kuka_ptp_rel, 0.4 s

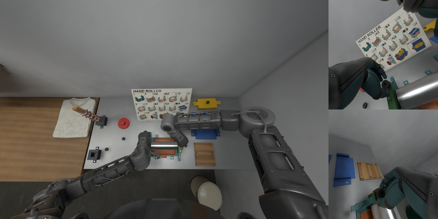R joints 65 22 -109 100 85 -97 -140, 291 -105 977, -1 0 -100, -71 -71 1, 27, tips 15 25 124, 24 68 125, 6 67 126, -10 40 66. L joints -2 39 -61 128 -20 -82 77, 293 106 976, 1 -1 -100, -99 -13 0, 27, tips 15 -26 124, 24 -68 125, 6 -67 125, -10 -40 66. Torso joints 584. Base. Head 0 69. Camera 216 0 1722, 36 0 -93, 0 -100 0

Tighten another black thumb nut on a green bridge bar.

R: PTP_REL {A1 1.26, A2 -2.75, A3 -3.39, A4 1.57, A5 -5.15, A6 -2.36, A7 -8.10}
R: GRIP(27.2)
L: PTP_REL {A1 -2.32, A2 -6.57, A3 2.01, A4 -2.91, A5 -4.77, A6 -8.62, A7 7.48}
L: GRIP(26.5)
